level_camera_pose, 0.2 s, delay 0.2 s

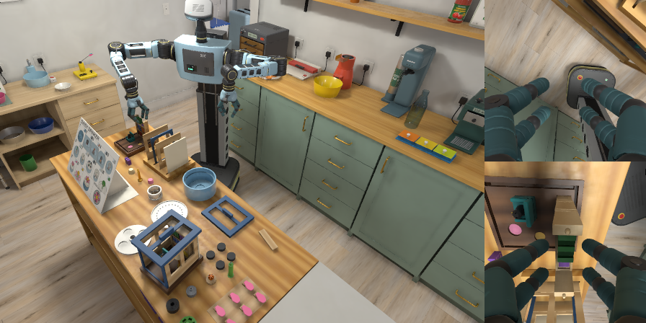R -553 940 1515, 14 99 -9, 66 -2 75, 35, tips 19 -25 132, 19 26 132, -19 28 131, -19 -28 131. L -42 821 1406, 0 100 0, -98 0 19, 33, tips 19 25 131, 19 -25 131, -19 -26 131, -19 26 131. Base. Camera 1100, 2 63 77, 100 -4 0
R362735629514599491566498575035t500500500i500500500m500500500r500500500 L490705601500600500402500519033t500500500i500500500m500500500r500500500 B500500500

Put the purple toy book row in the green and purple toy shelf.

R362728629514599491566498575034i500499500m500497500r500503500 L490705601500600500402500519034
